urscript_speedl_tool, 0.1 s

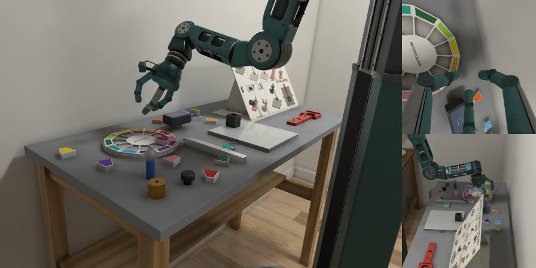R -156 227 925, -54 82 19, -8 -27 96, 43, tips 0 -30 152, 26 15 152, -26 15 153. Base. Camera 317, 2 32 95, 100 -5 0

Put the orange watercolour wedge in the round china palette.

speedl(in_tool([-0.046, 0.198, 0.078, -0.01, -0.44, 0.36]), a=5)
rq_move(180)
set_thumb([0.000, 0.000, 0.000])
set_index([0.000, 0.000, 0.000])
set_middle([0.000, 0.000, 0.000])
set_base([0.000, 0.000, 0.00])
